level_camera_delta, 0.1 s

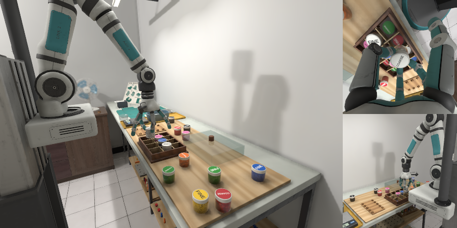R -114 266 759, 0 100 -1, -42 1 91, 41, tips 0 -29 146, 89 -29 145, 17 23 146, -16 22 147, -90 -29 145. Base. Camera 1264, -1 25 97, 100 4 0

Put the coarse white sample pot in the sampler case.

R486507530501498500485t500511496i500500500m495493497r506492496l500500500
